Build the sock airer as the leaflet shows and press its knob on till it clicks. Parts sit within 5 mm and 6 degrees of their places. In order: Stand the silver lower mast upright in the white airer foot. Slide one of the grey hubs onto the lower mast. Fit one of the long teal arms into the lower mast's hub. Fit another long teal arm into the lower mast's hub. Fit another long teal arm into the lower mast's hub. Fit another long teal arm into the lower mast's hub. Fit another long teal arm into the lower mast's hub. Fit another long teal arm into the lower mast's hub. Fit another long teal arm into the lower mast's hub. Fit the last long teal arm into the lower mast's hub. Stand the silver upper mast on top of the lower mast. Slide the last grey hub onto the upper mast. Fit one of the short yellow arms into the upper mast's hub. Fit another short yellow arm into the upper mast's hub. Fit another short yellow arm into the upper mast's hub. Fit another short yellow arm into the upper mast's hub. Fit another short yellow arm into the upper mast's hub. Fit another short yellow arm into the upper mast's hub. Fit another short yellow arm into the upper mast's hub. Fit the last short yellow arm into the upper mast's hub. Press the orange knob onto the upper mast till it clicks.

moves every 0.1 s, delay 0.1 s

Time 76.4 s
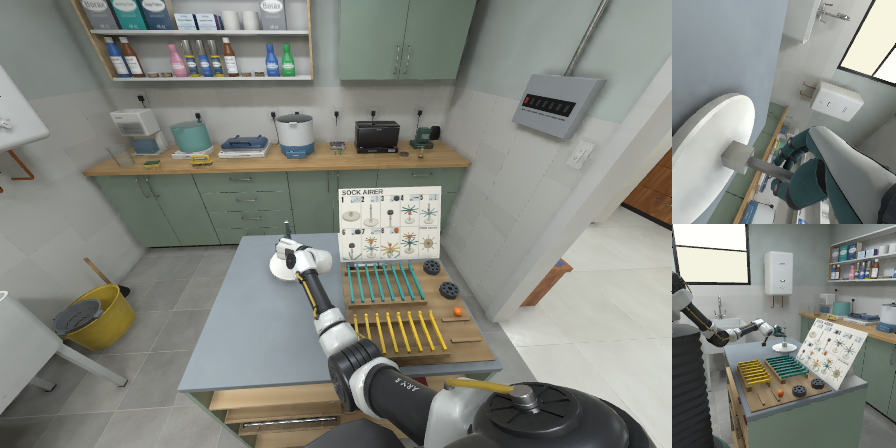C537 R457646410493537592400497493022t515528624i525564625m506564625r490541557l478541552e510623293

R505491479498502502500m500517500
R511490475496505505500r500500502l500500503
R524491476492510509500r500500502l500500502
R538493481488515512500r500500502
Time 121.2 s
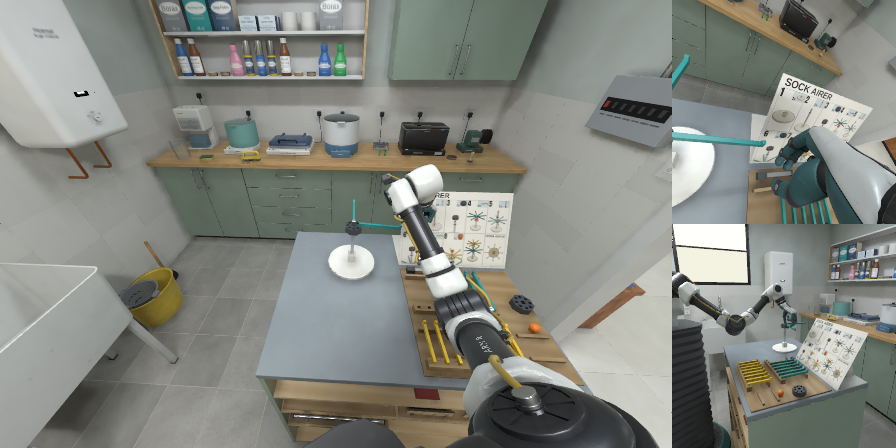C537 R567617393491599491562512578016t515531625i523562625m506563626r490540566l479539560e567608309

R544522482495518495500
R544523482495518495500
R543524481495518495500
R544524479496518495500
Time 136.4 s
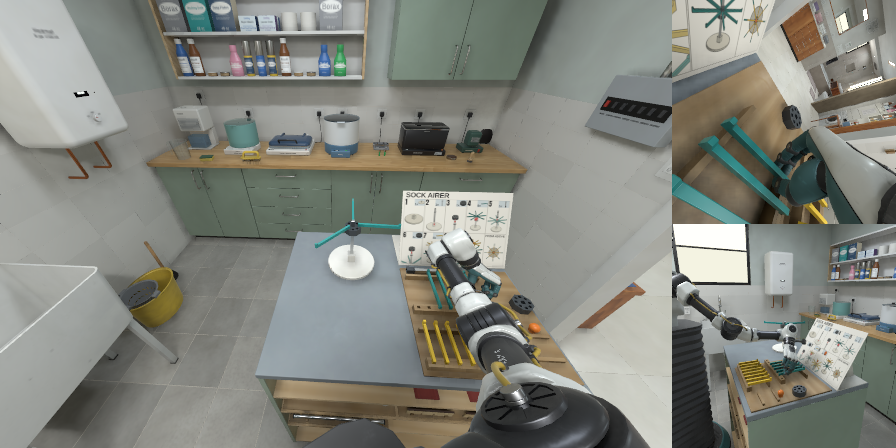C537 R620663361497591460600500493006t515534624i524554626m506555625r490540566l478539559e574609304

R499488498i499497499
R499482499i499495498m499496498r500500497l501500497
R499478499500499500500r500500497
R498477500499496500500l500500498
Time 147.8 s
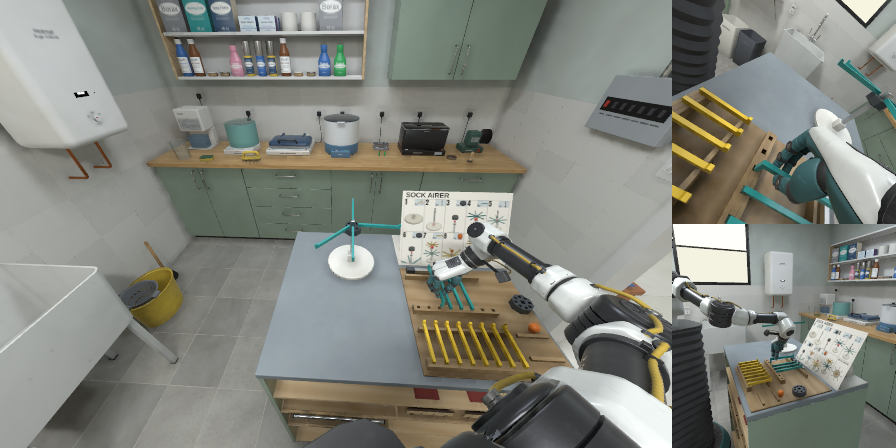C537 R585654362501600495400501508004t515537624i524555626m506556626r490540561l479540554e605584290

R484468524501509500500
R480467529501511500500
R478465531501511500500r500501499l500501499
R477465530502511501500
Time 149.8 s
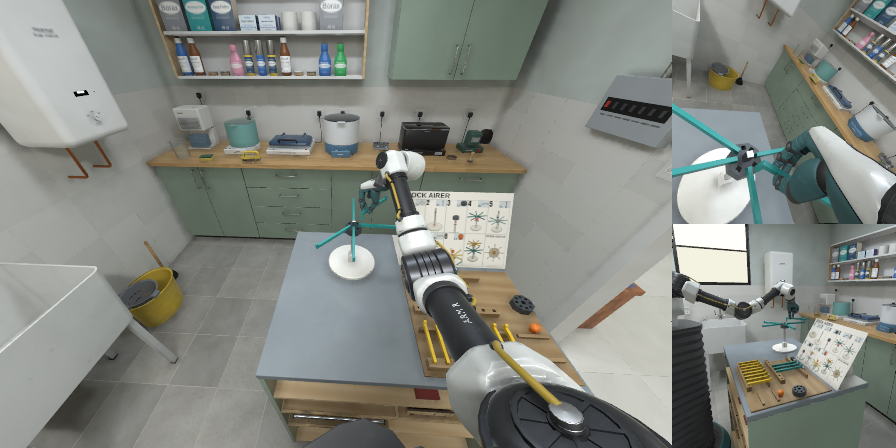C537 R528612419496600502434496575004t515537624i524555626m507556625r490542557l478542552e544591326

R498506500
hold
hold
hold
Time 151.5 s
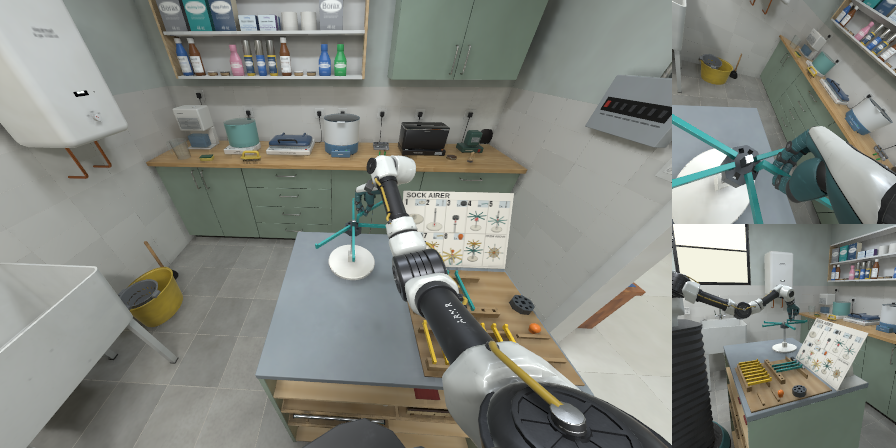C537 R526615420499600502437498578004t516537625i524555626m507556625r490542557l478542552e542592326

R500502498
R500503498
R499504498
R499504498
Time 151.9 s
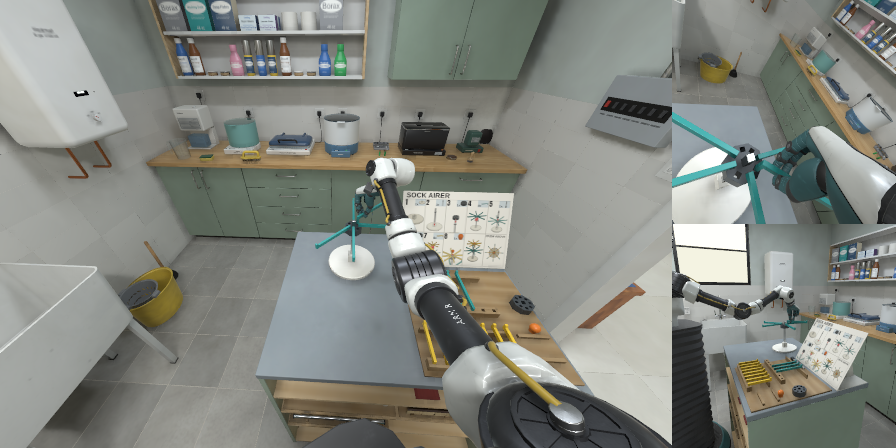C537 R527617420499600502437498578004t516537625i524555626m507556625r490542557l478542552e542593326

R499503498
R499503498t503509497
R499503498
R499503498
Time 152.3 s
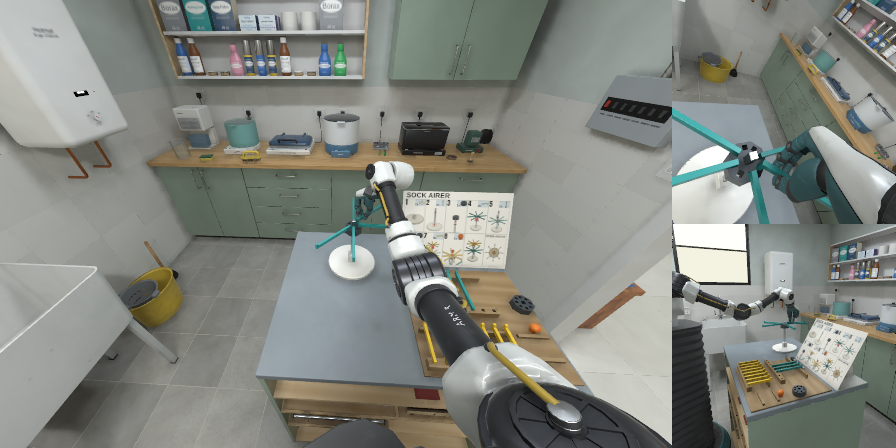C537 R526619420499600502437498578004t516537625i524555626m507556625r490542557l478542552e542594325

R499503498
R499502498
hold
R500499498
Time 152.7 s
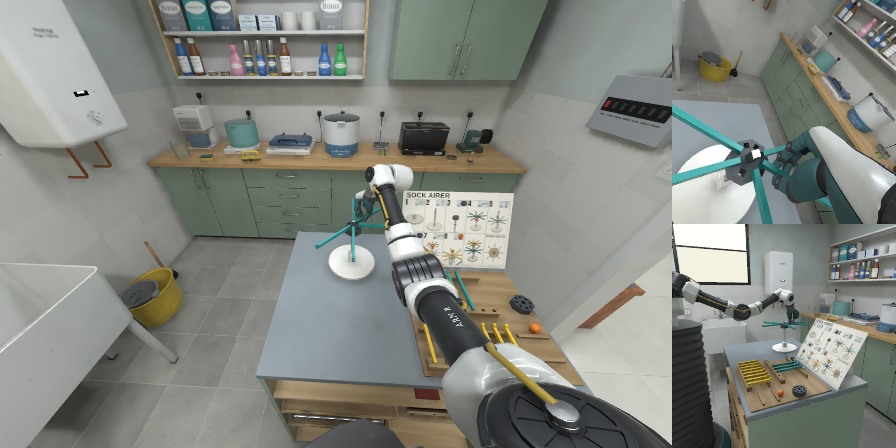C537 R526621420499600502437498578004t516537625i524555626m507556625r490542557l478542552e542595325

hold
hold
hold
Rt502507498i499496499
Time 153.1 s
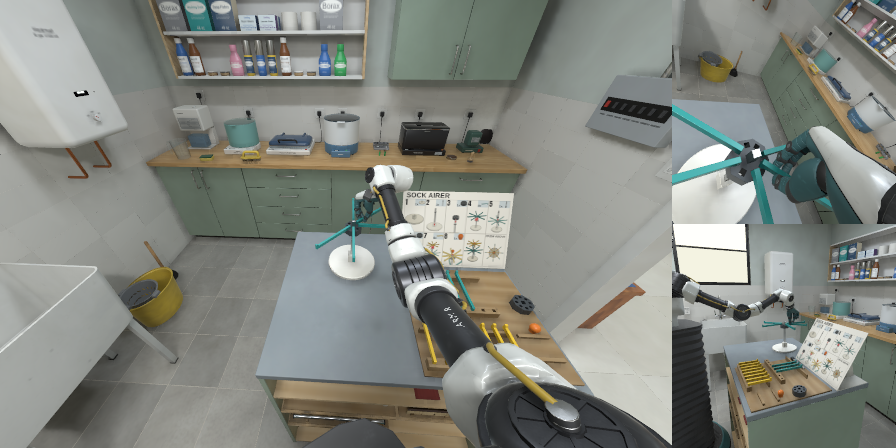C537 R526622420499600502437498578004t516537625i524555626m507556625r490542557l478542552e542595325

R499499499t501503499i500499499m500499499
Rt500499500i500501500m500501500
Rt500497500i500503500m500503500
Rt500495500i500505500m500505500
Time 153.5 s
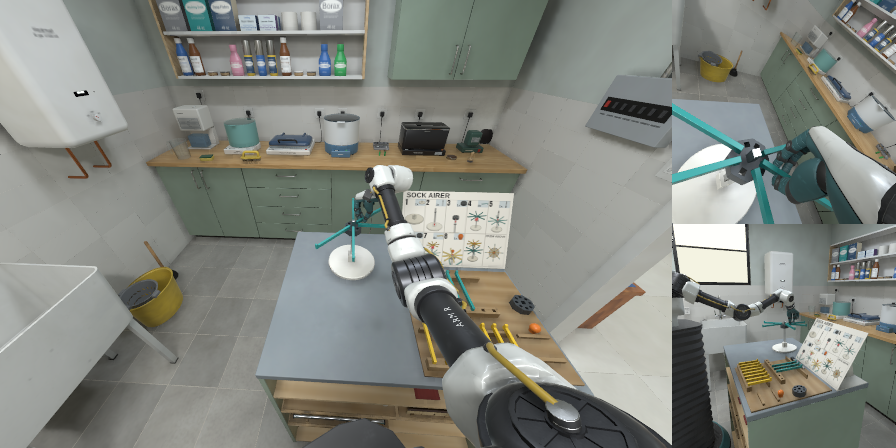C537 R526622420499600502437498578006t516535625i525556626m507557626r490542557l478542552e542595325

R499497497t500494500i499507500m500505500r500499504l501498502
R500491497t499497500i499505500l500499503
R501485498t499500500i499502500l501497504
R506479496501498501500r501498504l500499505
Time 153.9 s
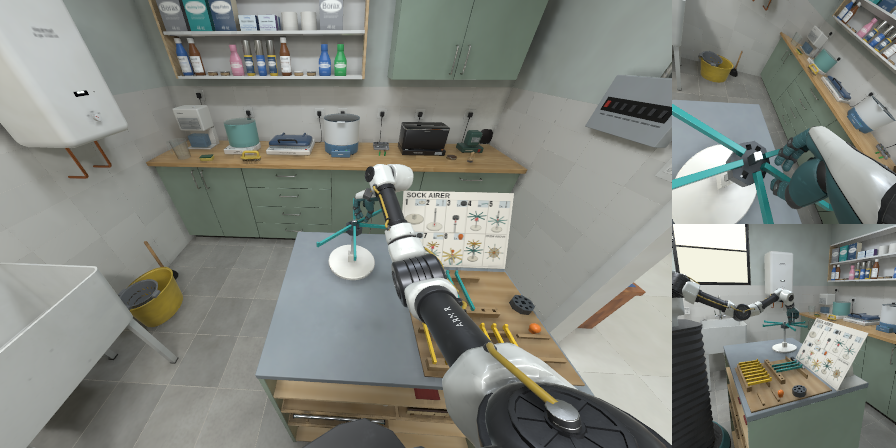C537 R526620420499600502437498578017t516530625i524563626m507562626r490541560l478540554e542595325

R514476493501495502500
R528479488502492502500r500499503
R540484483503489502500r500500502l501500502
R547491480502489502500
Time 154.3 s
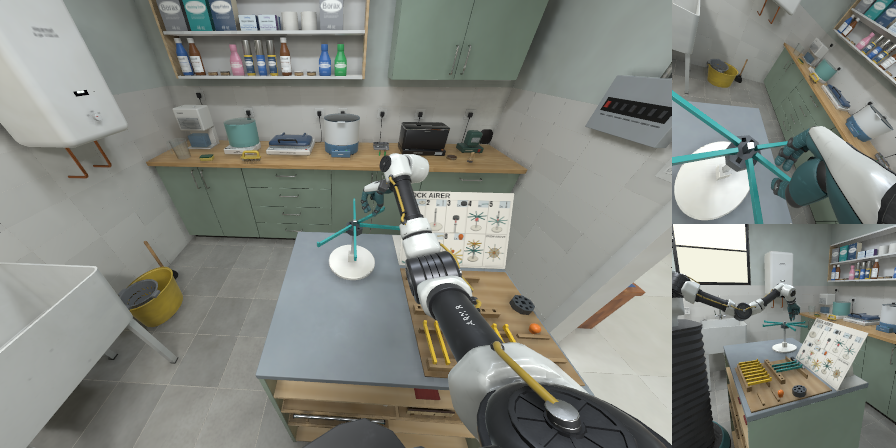C537 R535612417497600505431494572016t515531625i524563626m507562626r490539564l478539558e550593325

R549494479502489502500r500501502
R548497476501489501500
R545500474501490501500
R542506473500490501500
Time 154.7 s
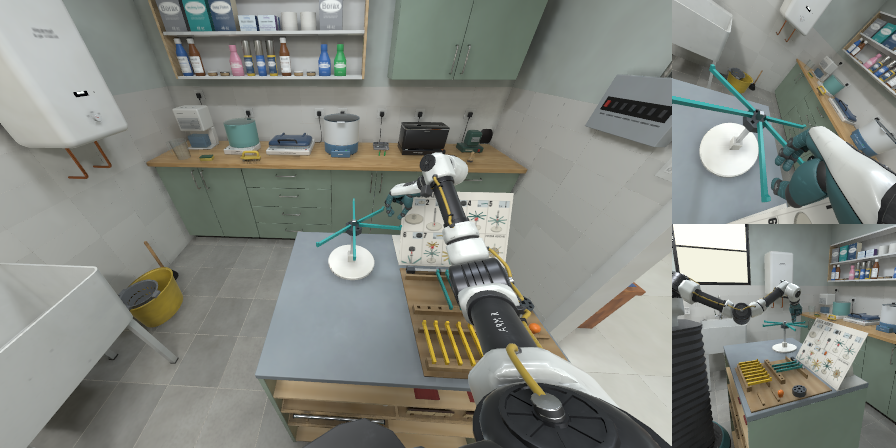C537 R557611406494600507419491558016t515531625i524563626m507562626r490540566l479539560e575591316

R540513472499489500500
R535522471498488499500
R530528470498489499500
R526531470497489499500
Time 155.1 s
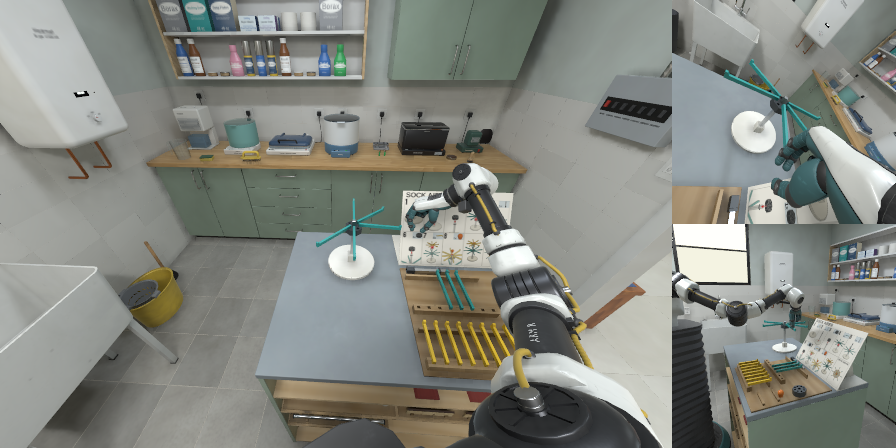C537 R572620395494600504411493544016t515531625i524563626m507562626r490540566l479539560e590588307

R525532469497489499500
R523533468497489499500
R521533467497489498500
R520532466497489498500
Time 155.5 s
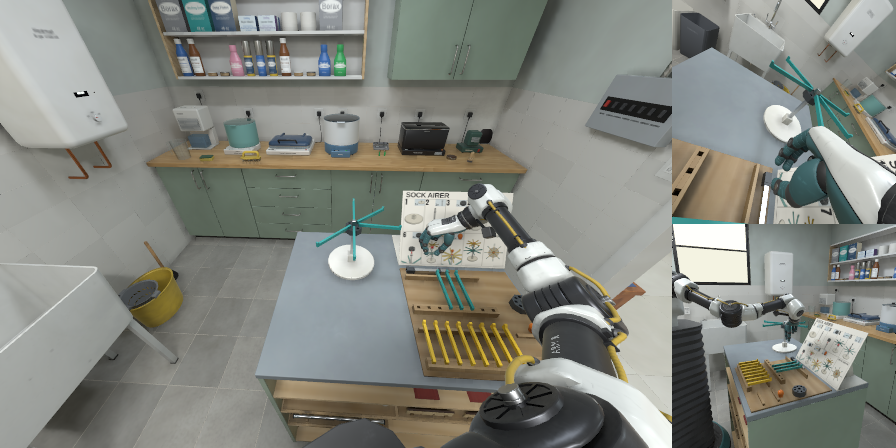C537 R583635382496600499404496529016t515531625i524563626m507562626r490540566l479539560e597587299

R520532465497490498500
R519532465498490499500
R517531466498490499500
R513528470499491499500
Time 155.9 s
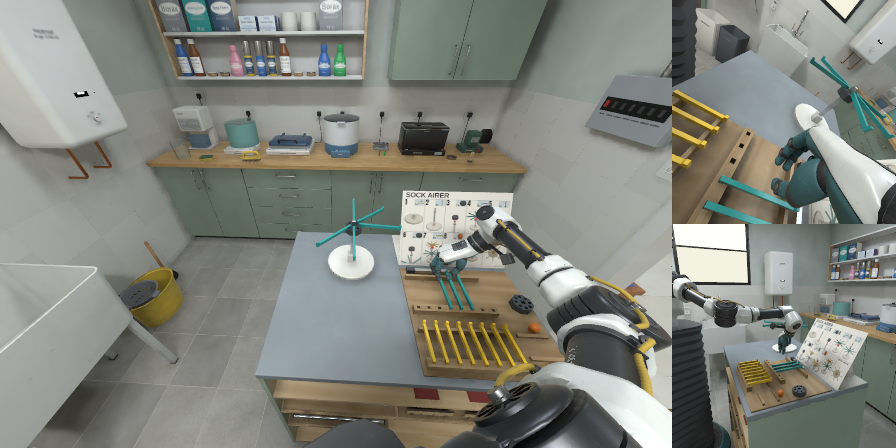C537 R590648369498600496401498516016t515531625i524563626m507562626r490540566l479539560e602585294

R509524475500492499500
R504521485500495499500
R500519494
R498513499
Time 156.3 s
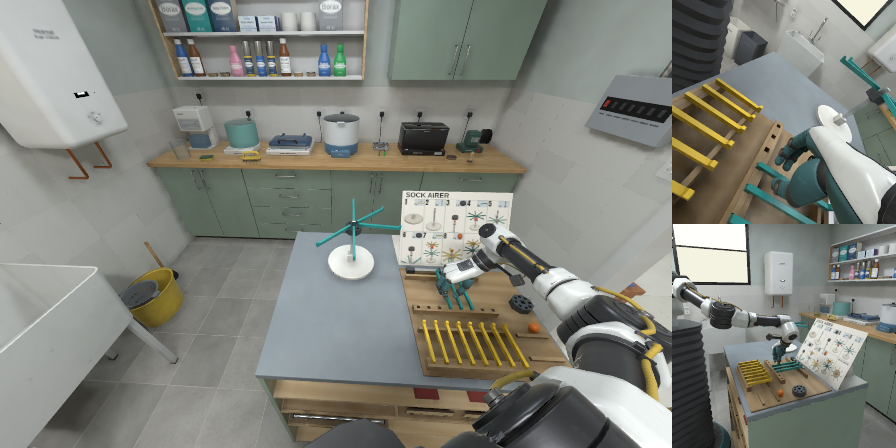C537 R594659361499600495400500506016t515531625i524563626m507562626r490540566l479539560e604586291

R498507499
hold
hold
hold
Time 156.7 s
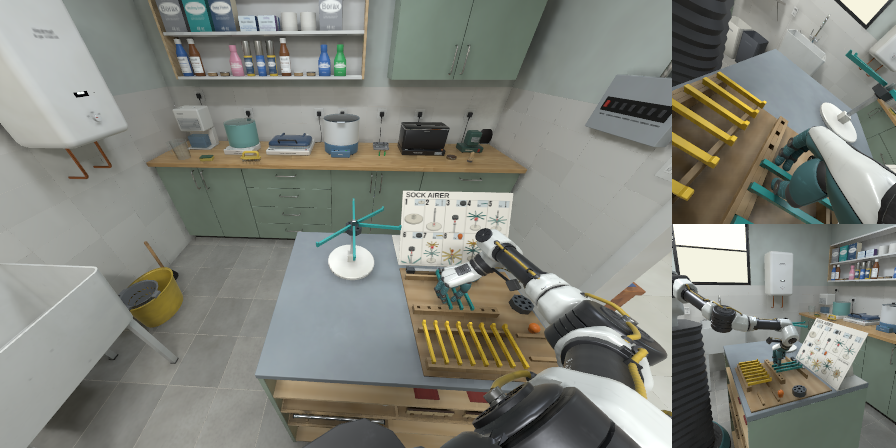C537 R594662361499600495400500506016t515531625i524563626m507562626r490540566l479539560e601591291

hold
R499498499
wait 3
R498499499t500506500i500493500m500494500
R498500500500500499500
R498499500t500506500i500493500m500494500
Rt500506499i500492499m500494499
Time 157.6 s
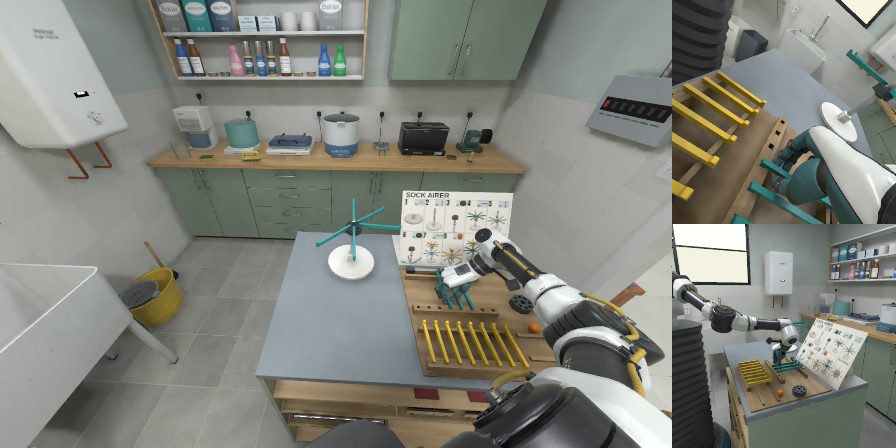C537 R594663361500600495400500506007t515536625i524557626m507557626r490540566l479539560e601591291

Rt500502499i500497499m500498499
Rt500506498i499496498m499497498r500500499l500500499
Rt501511497i498495498m499497498r500500497l500500497
hold
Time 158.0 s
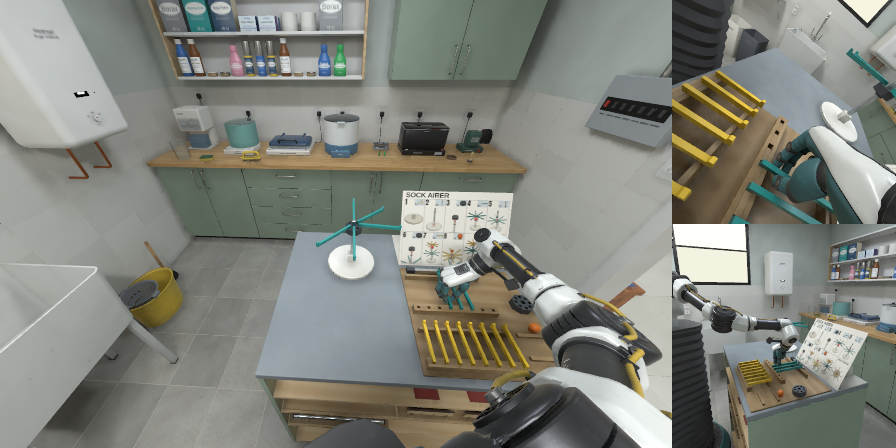C537 R594663361500600495400501506005t515536625i524555626m507556625r490540566l479539560e601591291

R499494498t501510497i499494498r500500497l501500497
R498489498r500500497l501501497
R499482499t501509497m500496498
R498478499500501500500r500500497l500500498
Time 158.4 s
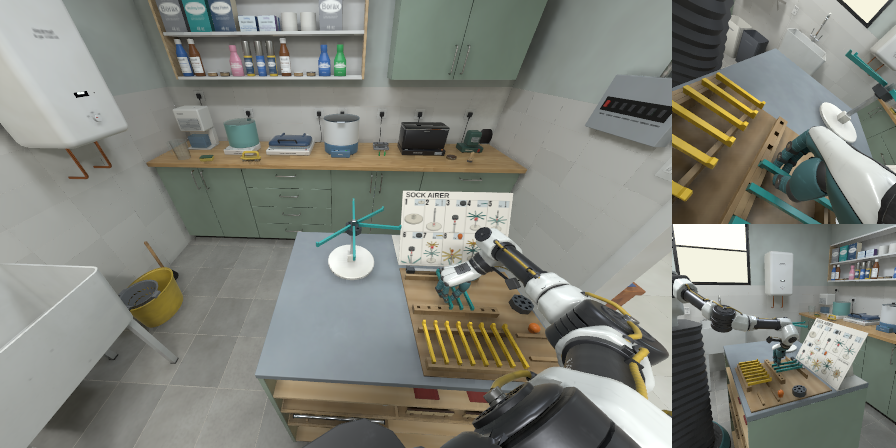C537 R593660361500600495400501506004t515537625i524555626m506556625r490540562l479540555e603588291

R497476502499503499500r500500497l500500498
R494477506497507498500
R486477516496514496500
R478478525495521494500r499501499l500501499
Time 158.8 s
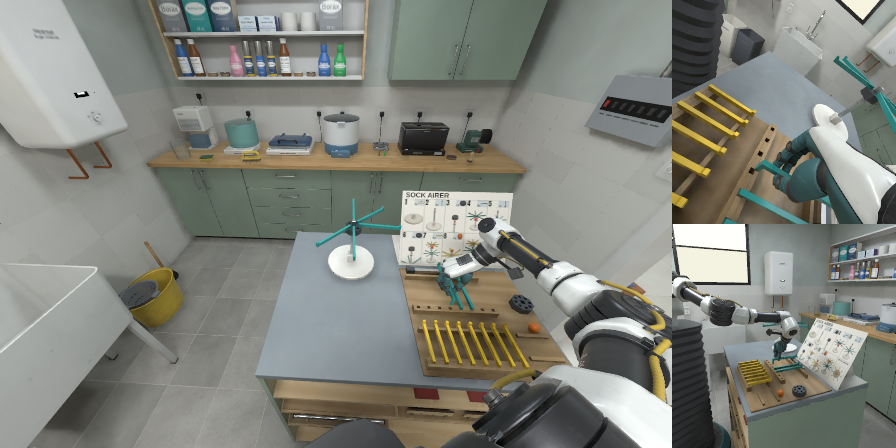C537 R593652363501600493401502511004t515537625i524555626m507556625r491540559l479540553e605583291

R469477531495527493500
R463476533495531493500
R459474533497533494500r500501499l500501499
R458474530498533494500
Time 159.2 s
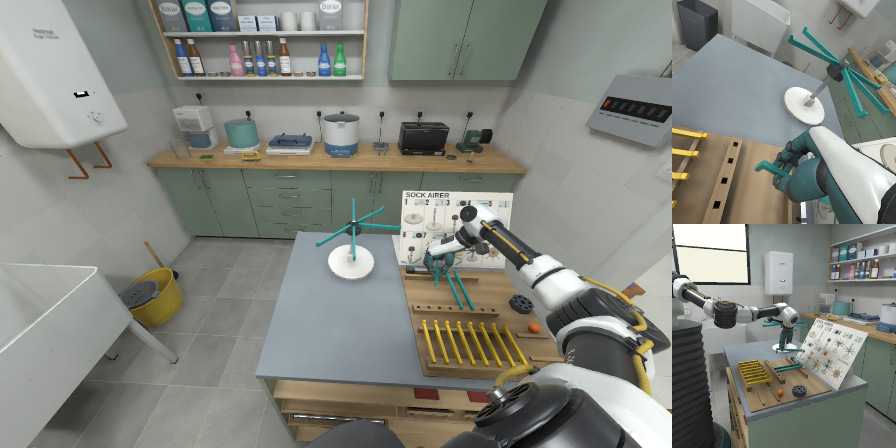C537 R581643375506598483412513546004t515537625i524555626m507556625r490541558l479541552e600588294

R459475525500533494500
R460475521501533495500
R462475516502533496500
R463475513502533496500
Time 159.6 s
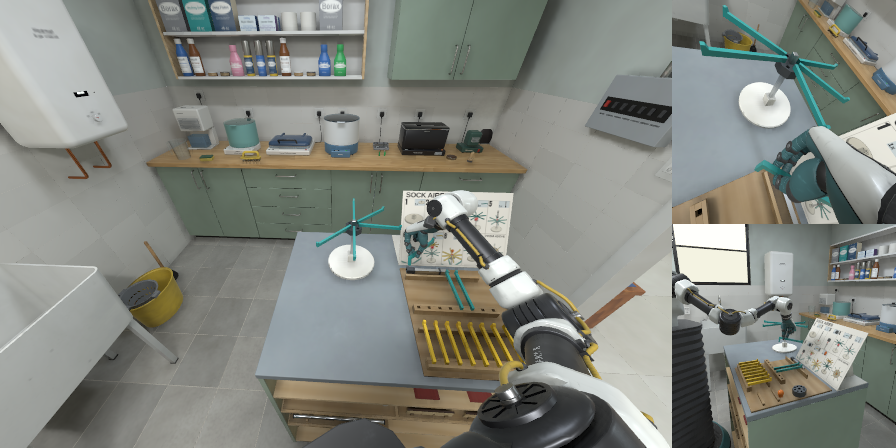C537 R565633386504598479445520581004t515537625i524555626m507556625r490542557l478542552e589599301

R464476510503533497500
R465476509504533498500
R467478509505533498500
R469480510505533498500
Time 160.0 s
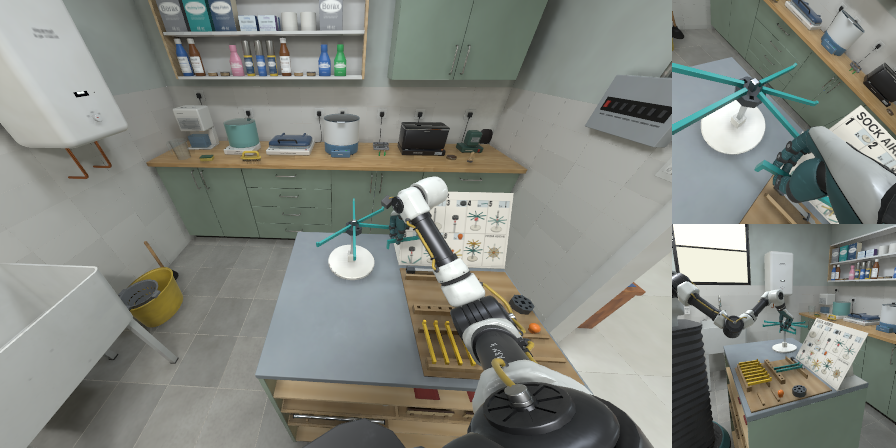C537 R550623392498599483491517598004t515537625i524555626m507556625r490542557l478542552e569609308

R469483511505533499500
R470484511505532499500
R472487509504530498500
R475490508504527498500
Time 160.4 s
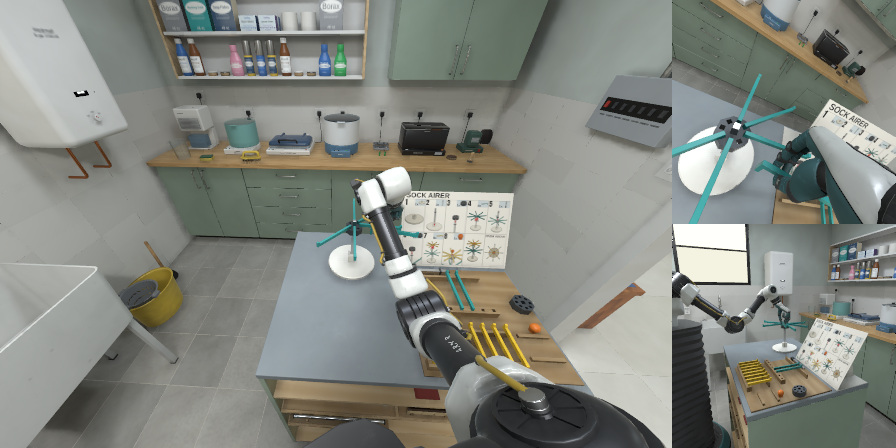C537 R537615398493600493539509592004t515537625i524555626m507556625r490542557l478542552e542611314

R479495506504523497500
R484498504503520497500
R489501502502515497500
R493502501502511498500
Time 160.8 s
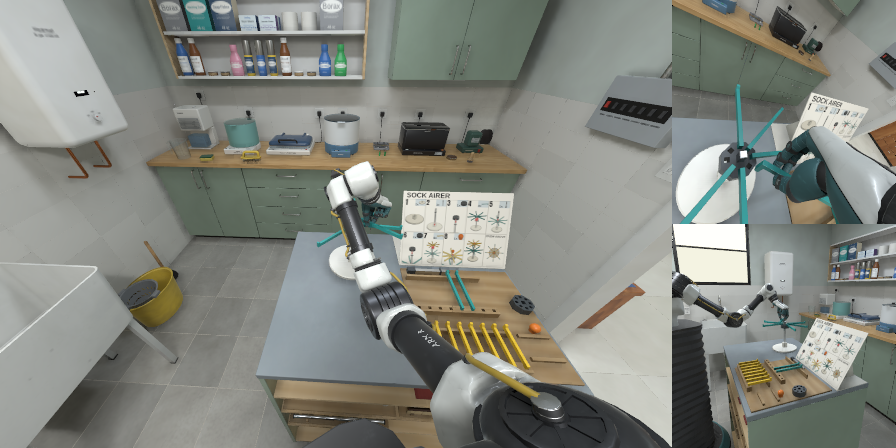C537 R528613402495600502571502570004t515537625i524555626m507556625r490542557l478542552e523606316

R496504499501506499500
R498504498
hold
hold
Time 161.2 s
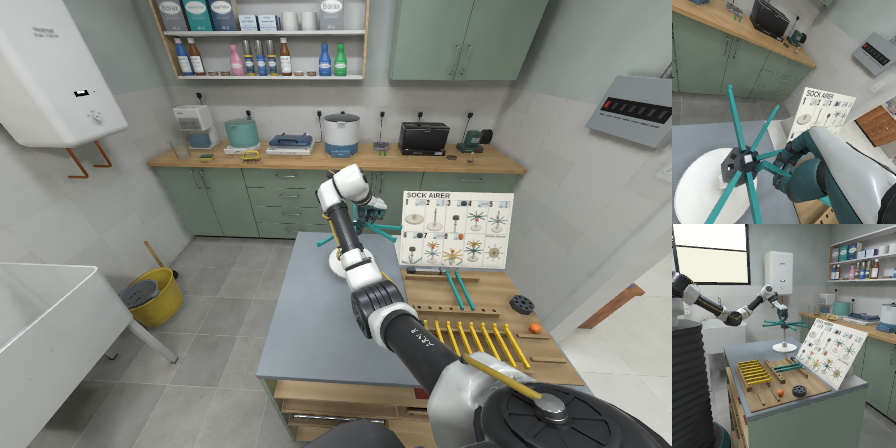C537 R527615402497600503576501565004t515537625i524555626m507556625r490542557l478542552e521606316

hold
Rt503509497i498494498r500501499
hold
hold
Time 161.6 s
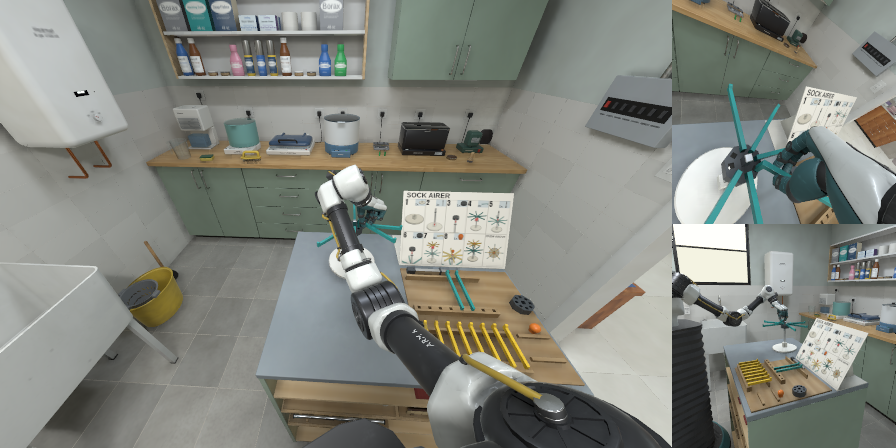C537 R527615402497600503576501565004t515537625i524555626m507556625r490542557l478542551e521606316

hold
hold
R500499499500501500500
R500500500500503500500
R500501500500504500500
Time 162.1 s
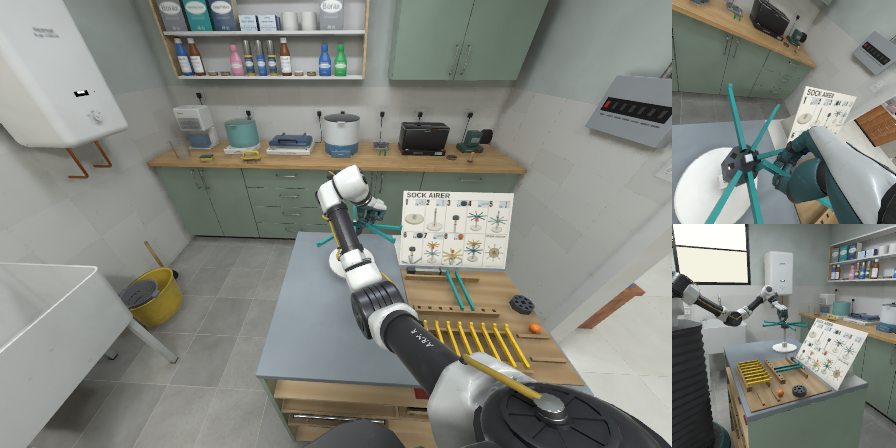C537 R527615402497600503577501564004t516537625i524555626m507556625r490542556l478542551e521606316

R500501499
R499502498
R499503498
R499503498
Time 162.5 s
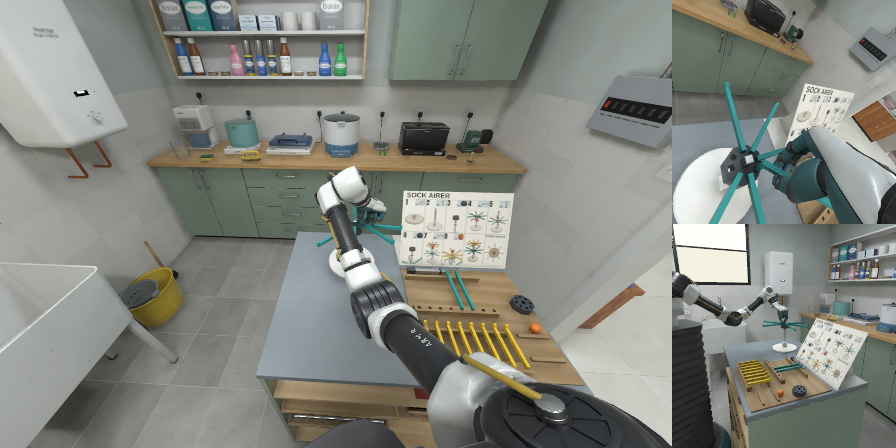C537 R527617403497600503579501562004t516537625i524555626m507556625r490542556l478542551e521606316

R499504499
R499504499
R499504498
R500503498
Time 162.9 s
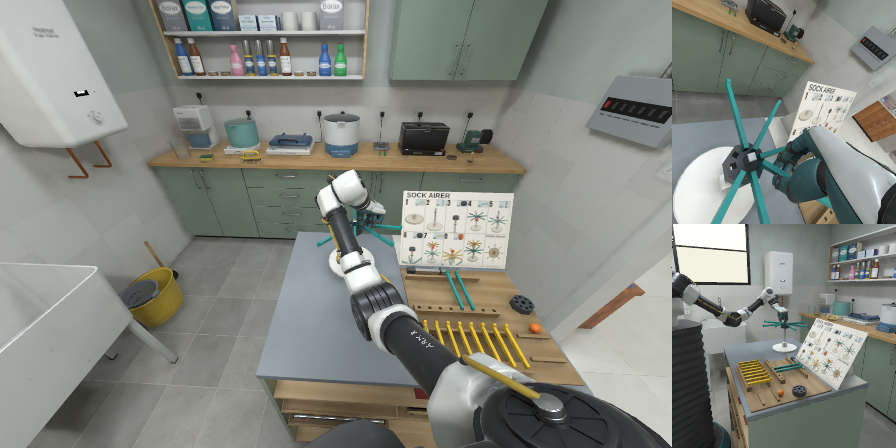C537 R527619403497600503579501562004t516537625i524555626m507556625r490542556l478542551e521607315

R500503499
R500503499t501509497m500497499
R499504498
R499503498
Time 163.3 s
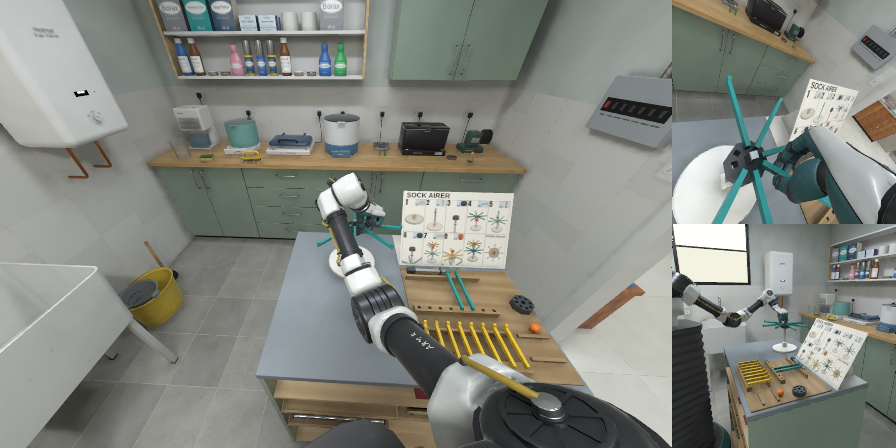C537 R527622403497600503579501562004t515537624i524555626m507556626r490542556l478542551e522608314

hold
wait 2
R499498499t501505499i499497499m500498499
R499499499t500501500i500499500m500499500
Rt500498500i500502500m500502500
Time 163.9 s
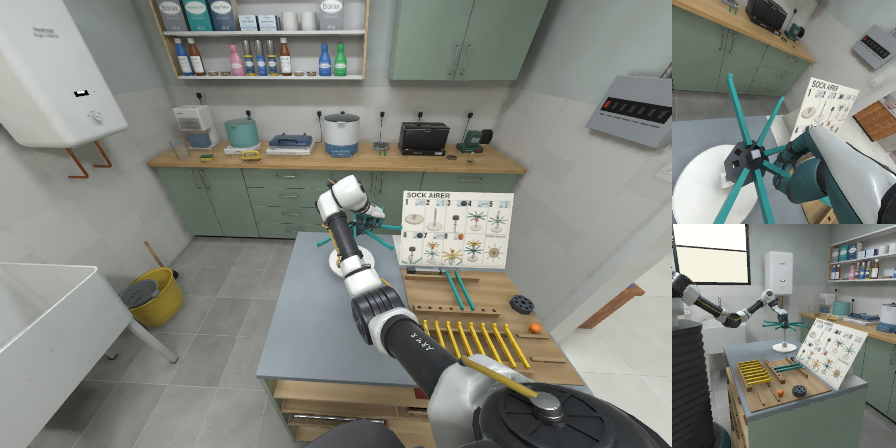C537 R526623403497600503579501562005t515536625i524555626m507556626r490542556l478542551e521608314

Rt500496500i500504500m500504500
Rt500494499i500508499m500507499r500499502l500499501
R500497498t500496500m500505500
R500491498t500499500i500504500m499502500r500498506l501498505
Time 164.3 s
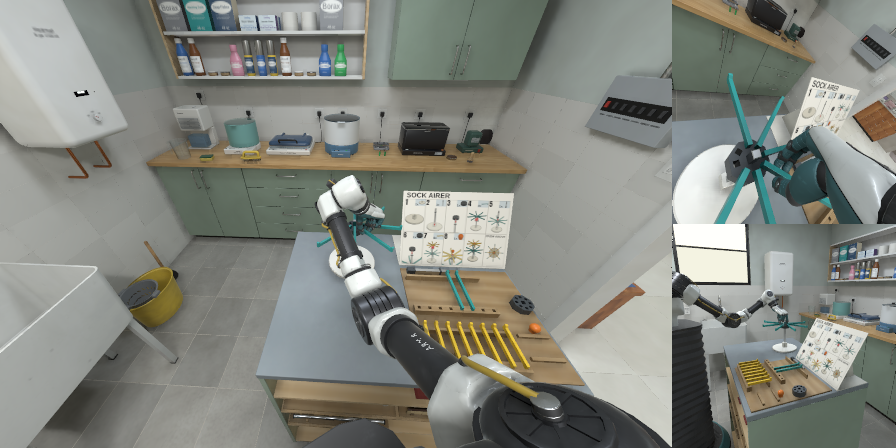C537 R526623403497600503579501562015t515531624i524561626m507562625r490542557l478541552e522608314

R501484498r500499504l500500504
R508478497501502500500i500499500l500499503
R518478496501505501500r500500502l500500502
R532485493501507501500r500500502
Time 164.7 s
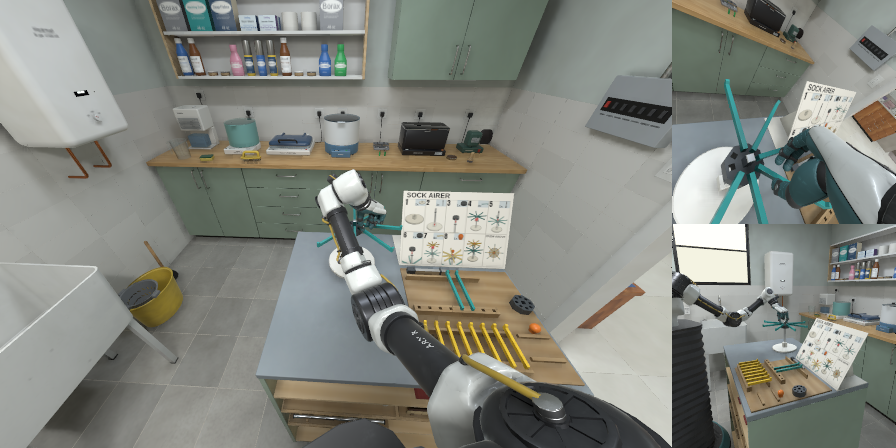C537 R528617402497600503579501561017t515531625i524563626m506562625r490540562l478540556e522607315

R545494489501509501500r500500502l500500502
R549507486500510501500r500500502
R549516484500510500500r500500502
R546523483499510499500r500500502l501500501
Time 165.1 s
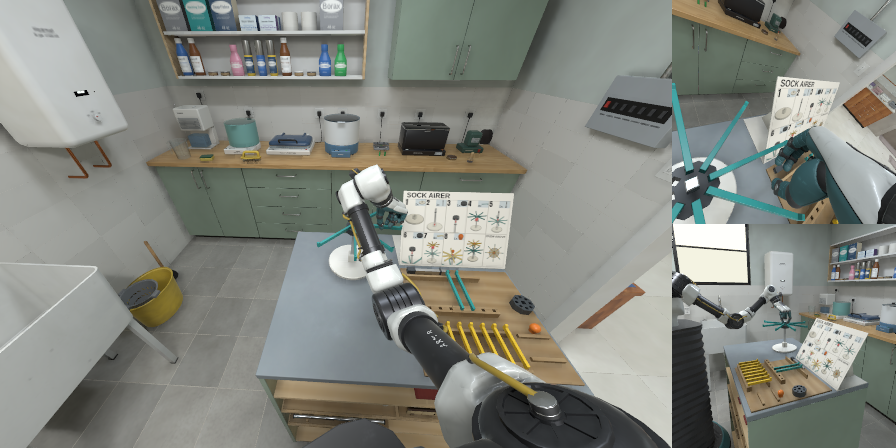C537 R545616399495600505586501550016t515531625i524562625m506562625r490540564l478540558e535609316

R544525482499509499500
R543525481499509499500
R542525479499509499500
R543525478498510499500
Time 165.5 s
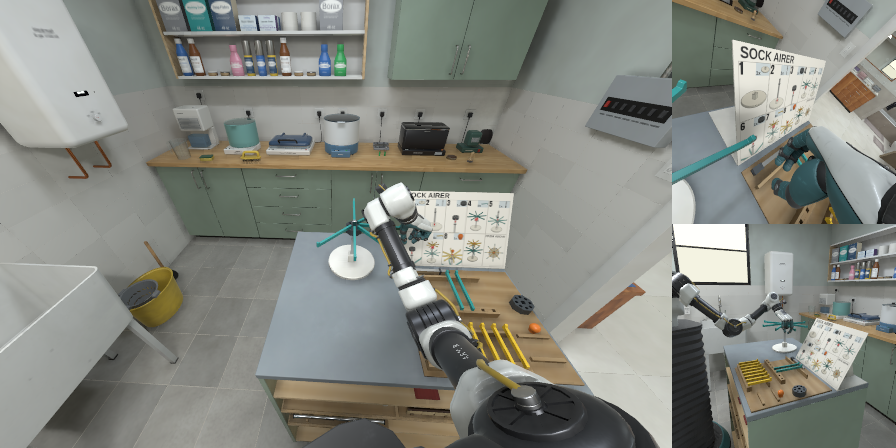C537 R564627392497600504593501538016t515531625i524562625m506562625r490540566l479540559e553615308

R543524476498510499500
R543523475498510499500
R541522473497511499500
R540521472497511499500
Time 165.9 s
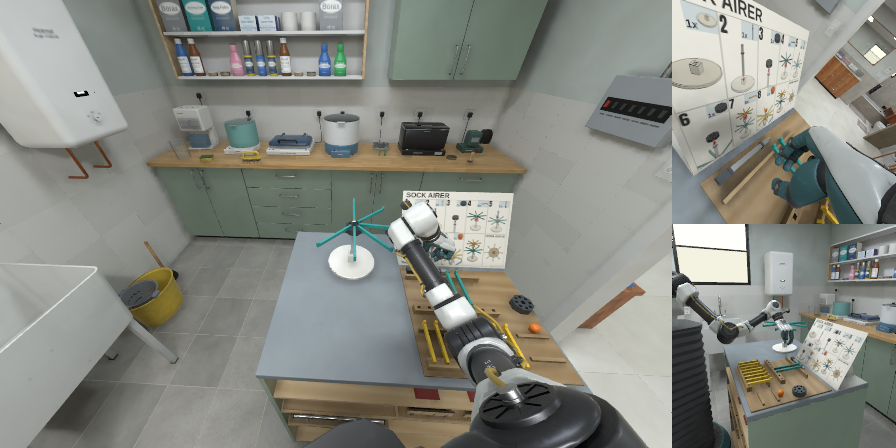C537 R583638382499600502597501524016t515531624i524562625m506562625r490540566l479540559e571616299

R541521471497511498500
R539521472497512498500
R536521472497512499500
R531520474497511500500
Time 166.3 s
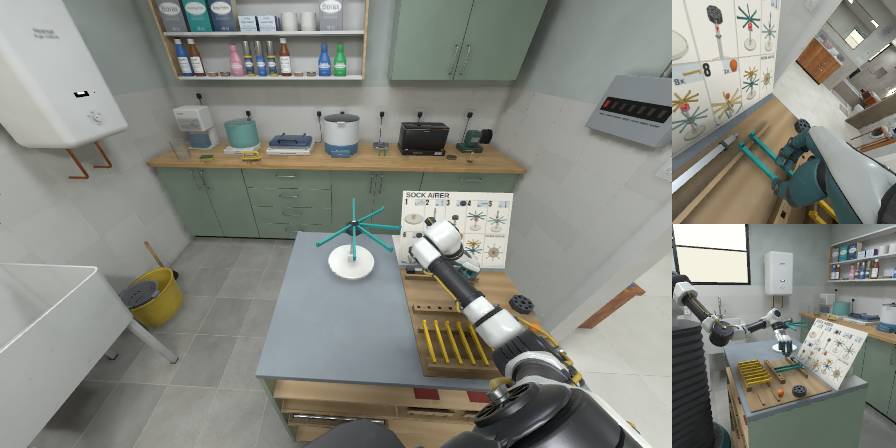C537 R602650368501600497600499505016t515531625i524562625m506562625r490540566l479540559e591609287

R524519478498509500500
R513519487499505500500
R504519494500502500500
R499514498
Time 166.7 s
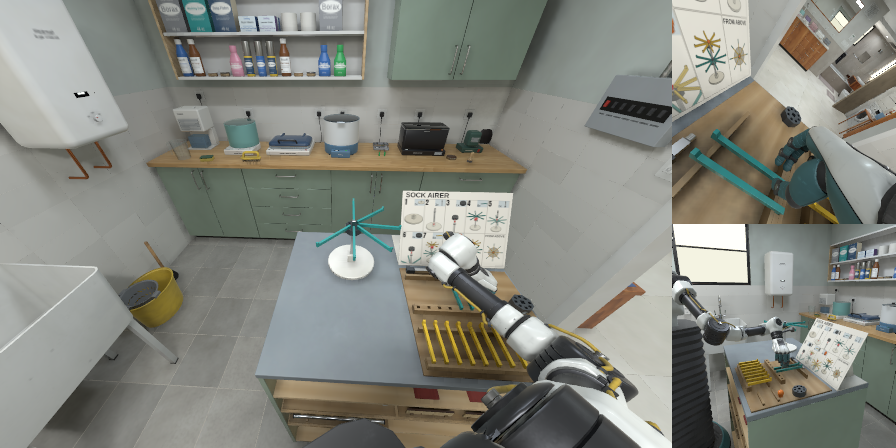C537 R611658361500600495600500494016t515531624i524562625m506562625r490540566l479540559e595606284

R499507500500500500500
R499502500
hold
hold
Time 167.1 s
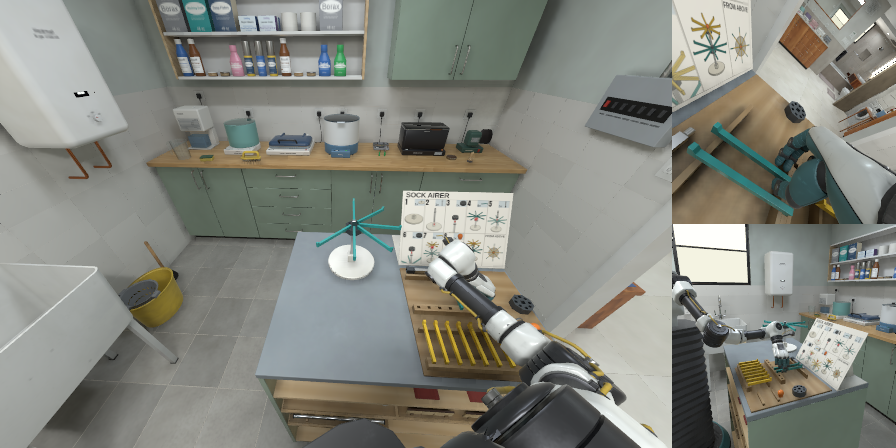C537 R611662361499600495600500494016t515531624i524562625m506562625r490540566l479540559e593609283

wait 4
R499498501
hold
hold
hold
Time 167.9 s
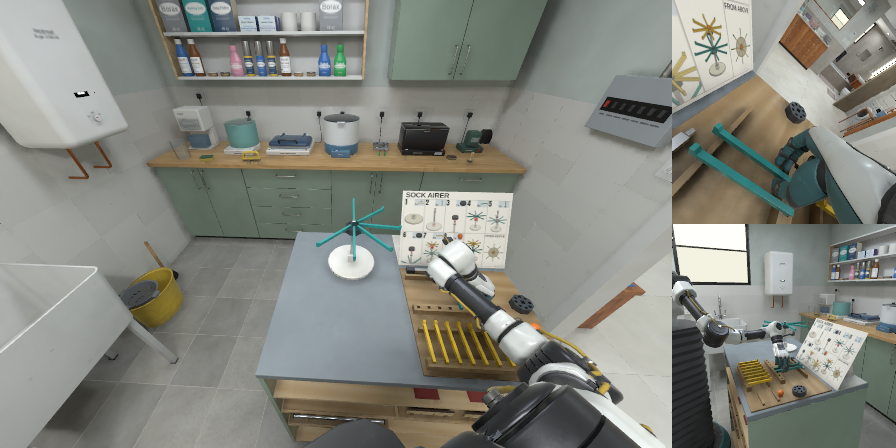C537 R611662361500600495600500494016t515531624i524562625m506562625r490540566l479540559e593609283

R498500500t500505500i500495500m500495500
R498501501500501500500
R498500501t500505500i500495500m500495500
Rt500505500i500494500m500495500
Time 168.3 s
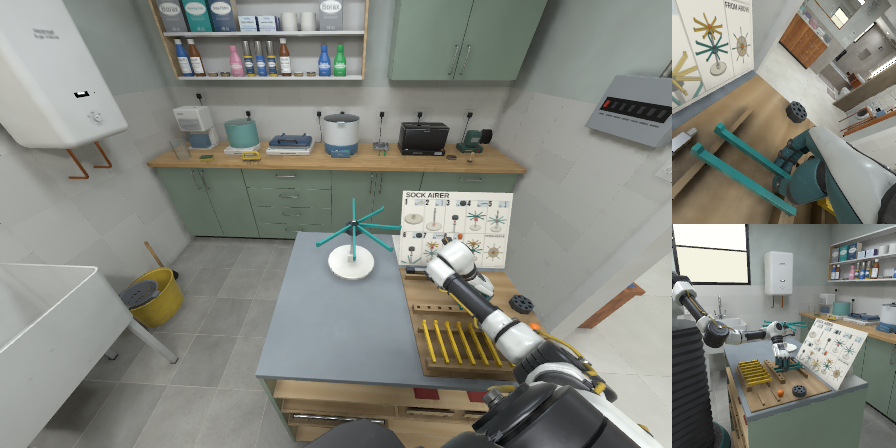C537 R611663362499600495600500493008t515535625i524558626m506558625r490540566l479540559e592610284

Rt500503500i500494500m500495500
Rt501503499i500498499m500499499
Rt501508497i499498498m500498498r500500498l500500499
R499498500t501510496m500497497r500500497l500500497
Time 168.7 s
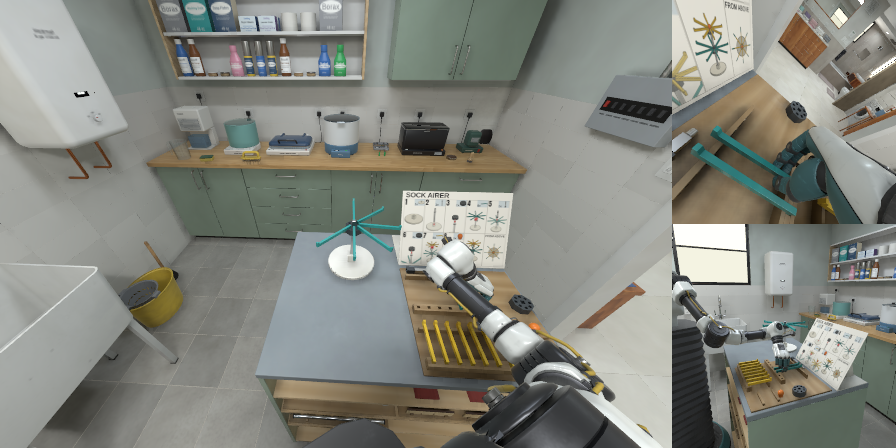C537 R611663362499600495600500493005t515536625i524555626m506556626r490540566l479540559e591610284

R499494500t501510497i499496499m500495498
R499489500r500500497
R499483499t501508498r500500497l501501498
R499478500i499495498l501501498
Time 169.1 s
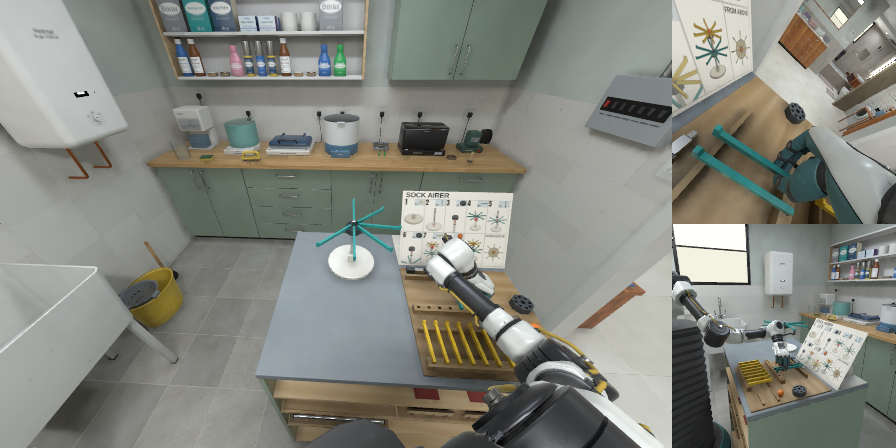C537 R611660362499600495600500493004t515537624i524556626m507557625r490540562l479540556e592609284

R497475503500498499500r500500497l500501498
R494473507500495499500
R486470515500491500500r500501497l500500498
R480467523501487500500
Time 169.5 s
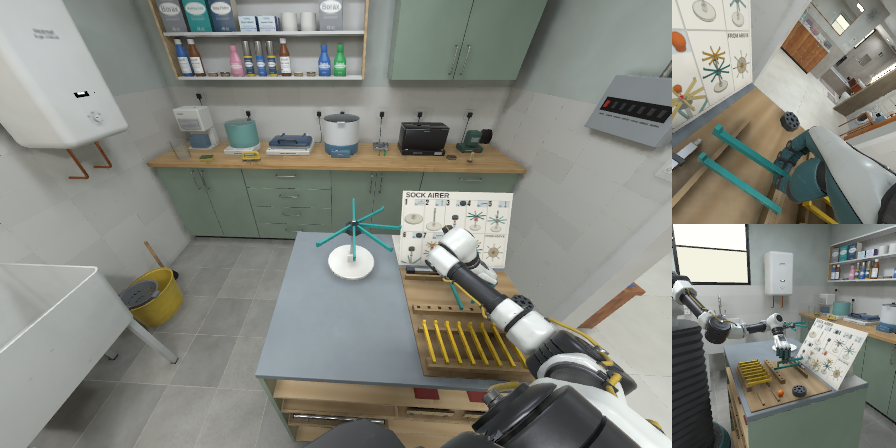C537 R609650364501600495600499498004t515537625i524556625m507556625r490540559l479541554e596604285

R474466527502485501500
R471465528502484501500i499496499r499501499l500501499
R469465527503484501500
R468464526504484501500
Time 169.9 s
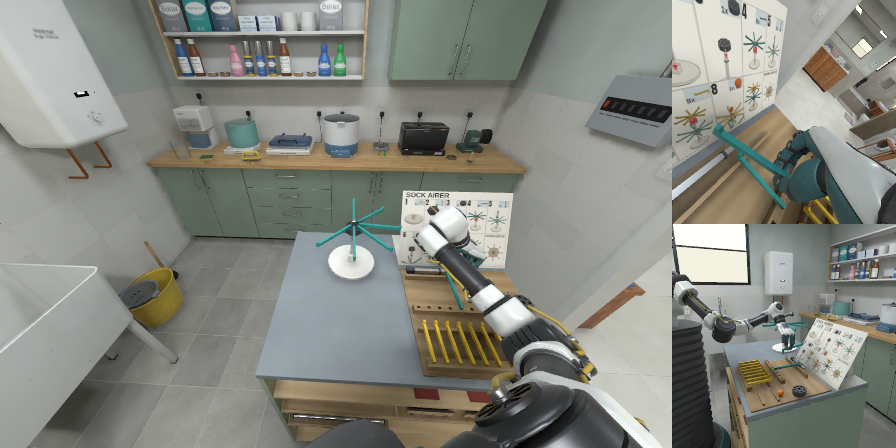C537 R598636376500600498598500520004t515537625i524556626m507556625r490542557l478541552e590606292

R467465524504484501500
R466466523503484502500
R464469522503484502500
R460470522503484501500
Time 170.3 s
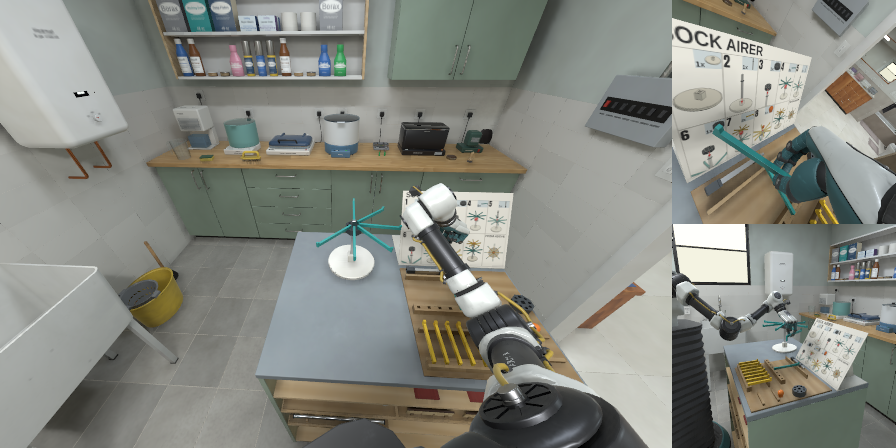C537 R585622387498600502590501543004t515537625i524556626m507556625r490542557l478542552e578608302

R456475520503483501500
R453479518502482501500
R452483516502482500500
R451485515501483500500
